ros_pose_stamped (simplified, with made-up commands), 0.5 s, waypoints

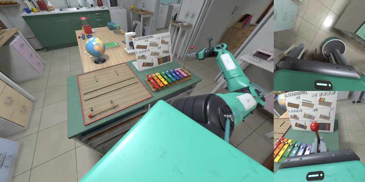R 311 -914 184, 88 -5 -48, -5 -100 0, 7. L 442 445 319, 0 0 -100, 0 -100 0, 110. Base. Head -46 48. Camera 106 -58 579, 46 -48 -75, -72 -69 0
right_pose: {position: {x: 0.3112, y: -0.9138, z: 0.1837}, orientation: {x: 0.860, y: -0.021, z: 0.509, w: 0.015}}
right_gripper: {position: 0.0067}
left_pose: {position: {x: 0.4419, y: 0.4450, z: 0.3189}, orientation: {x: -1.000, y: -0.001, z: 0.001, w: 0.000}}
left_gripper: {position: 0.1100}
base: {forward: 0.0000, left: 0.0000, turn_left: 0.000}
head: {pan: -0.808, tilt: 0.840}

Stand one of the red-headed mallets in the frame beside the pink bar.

right_pose: {position: {x: 0.3120, y: -0.9122, z: 0.1761}, orientation: {x: 0.860, y: -0.022, z: 0.510, w: 0.015}}
right_gripper: {position: 0.0000}
left_pose: {position: {x: 0.4419, y: 0.4450, z: 0.3188}, orientation: {x: -1.000, y: -0.001, z: 0.000, w: 0.000}}
